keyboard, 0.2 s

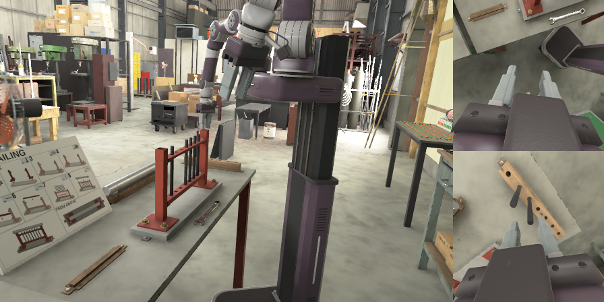R -99 305 1746, -1 100 1, 73 0 68, 32. L 19 55 789, -24 94 25, 71 0 70, 42. Base. Camera 527, 1 24 97, 100 -5 0

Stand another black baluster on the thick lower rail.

R> d4 f16 s1
